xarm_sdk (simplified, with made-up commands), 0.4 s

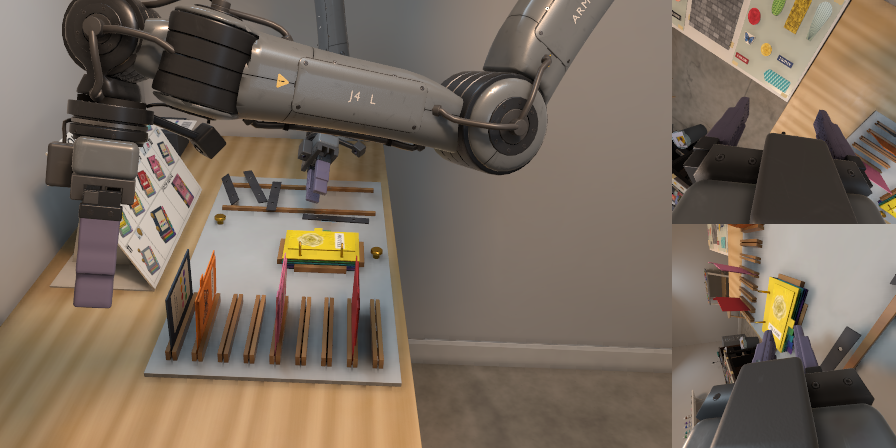R 155 -319 910, 41 74 -54, 13 -63 -76, 29. L 635 266 1177, 25 28 -93, -12 -94 -31, 94. Base. Camera 657 779 1496, -39 -78 -48, -90 43 4
right.set_servo_cartesian([155.1, -318.6, 910.2, -125.5, -20.7, -14.7])
right.set_gripper_position(260)
left.set_servo_cartesian([634.9, 265.9, 1176.9, -161.4, -11.7, -10.9])
left.set_gripper_position(850)
base.move(0.0, 0.0, 0.0)

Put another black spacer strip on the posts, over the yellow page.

right.set_servo_cartesian([171.4, -378.5, 907.3, -154.4, -20.7, 24.6])
left.set_servo_cartesian([634.7, 265.9, 1176.9, -161.5, -11.7, -10.9])
base.move(-0.1, 0.2, 0.0)
